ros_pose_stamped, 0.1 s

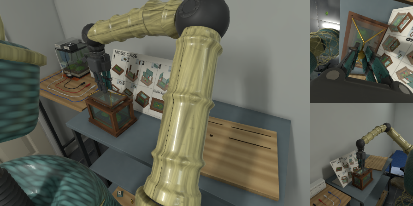R 623 209 210, 0 1 -100, 96 -30 0, 18. Camera -18 -289 660, 75 30 -59, 34 -94 -5
pose: {position: {x: 0.6229, y: 0.2087, z: 0.2096}, orientation: {x: -0.805, y: -0.594, z: -0.004, w: 0.003}}
gripper: {position: 0.0181}

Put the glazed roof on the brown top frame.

pose: {position: {x: 0.6227, y: 0.2084, z: 0.2020}, orientation: {x: -0.805, y: -0.593, z: -0.004, w: 0.003}}
gripper: {position: 0.0000}
